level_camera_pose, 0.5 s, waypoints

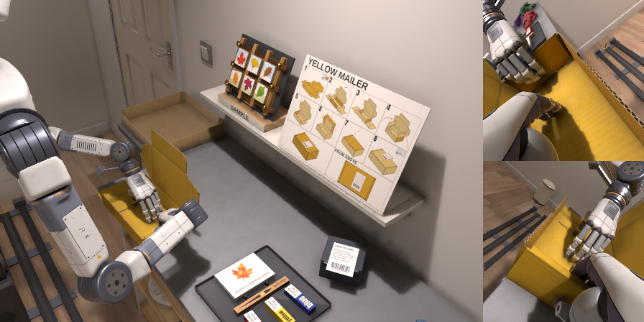R -239 1047 1050, -8 99 10, -62 -13 77, 6, tips 16 44 121, 20 65 124, 4 66 124, -12 66 121, -28 67 109. L -354 1063 1192, 2 100 -1, -63 3 78, 96, tips 16 8 123, 21 -106 124, 4 -106 126, -13 -107 121, -28 -105 102. Base. Camera 1899, 0 58 81, 100 1 0
R440762512492599510438487577006t500500500i500500500m500500500r500500500l500500500 L411766548502600499437503578096t500500500i500500500m500500500r500500500l500500500 B500500500

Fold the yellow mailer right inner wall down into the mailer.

R440766514500600500437500578000t501512495i500494499m500497499l500499500 L411768548500600500437500578096t502500500i500500501m499495500r500499499
